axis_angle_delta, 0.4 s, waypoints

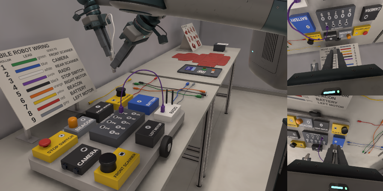R 657 -286 319, -37 16 -92, -41 -91 1, 16. L 604 -102 319, 56 -25 -79, 41 91 0, 16. Base. Camera 480 726 542, 3 -92 -39, -100 -3 0

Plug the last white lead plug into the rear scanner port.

right position: 0.0 -0.1 0.0; rotation: 0.98 -0.15 -0.09 0.3; gripper: 0.0
left position: 0.0 -0.1 0.0; rotation: 0.97 -0.01 0.23 0.2; gripper: 0.0
base: 0.4 1.5 0.0
